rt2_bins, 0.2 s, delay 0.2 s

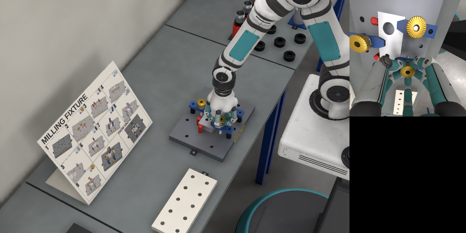R 410 63 107, 0 0 -100, -67 75 0, 26, tips 0 -21 145, 21 -7 145, 12 17 145, -12 18 145, -20 -7 146. Base. Camera 18 1176 1497, 30 -58 -76, -90 -44 -2

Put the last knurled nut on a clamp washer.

0 128 128 128 128 128 48 236 128 128 128 128 128 128 128 128 128 128 128 128 128 128 128 128 128 128
